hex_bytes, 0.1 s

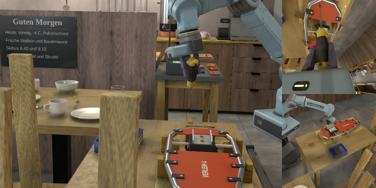R 174 197 1255, 22 97 -12, 91 -16 38, 31. Base. Camera 445, 0 21 98, 100 -2 0

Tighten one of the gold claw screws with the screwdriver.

6E97F681D87C6E278EFFD800800800
